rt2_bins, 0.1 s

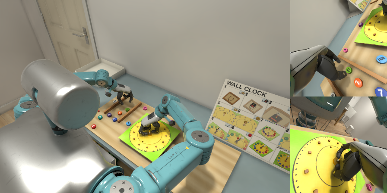R 480 -4 40, 1 -1 -100, -63 78 -2, 8, tips 15 30 106, 25 62 108, 6 44 68. L 556 234 81, 0 0 -100, -91 42 0, 21, tips 15 -22 124, 15 -72 126, 6 -44 74. Base. Camera -9 -421 801, 58 52 -62, 64 -77 -4

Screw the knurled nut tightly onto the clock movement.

0 128 128 128 128 128 90 255 128 128 128 128 128 128 128 128 128 128 128 128 128 128 128 200 128 128 128 128 128 128 128 128 128 128 128 128
